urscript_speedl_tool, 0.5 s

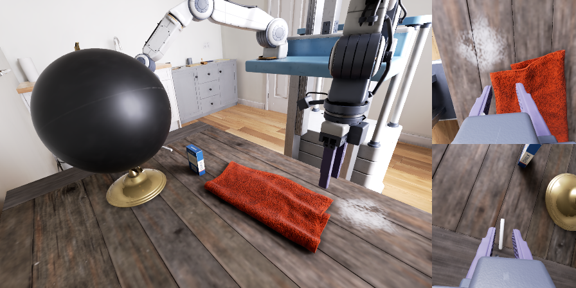R -229 286 725, 20 91 -37, -60 -19 -78, 27. L 224 292 357, 0 100 0, -78 0 -63, 39. Camera 381, -4 46 88, 100 9 0

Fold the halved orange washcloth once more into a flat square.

speedl(in_tool([-0.056, 0.000, -0.007, -0.02, 0.05, -0.04]), a=5) # right
rq_move(169) # right
speedl(in_tool([-0.003, -0.016, 0.004, 0.00, 0.00, 0.00]), a=5) # left
rq_move(131) # left
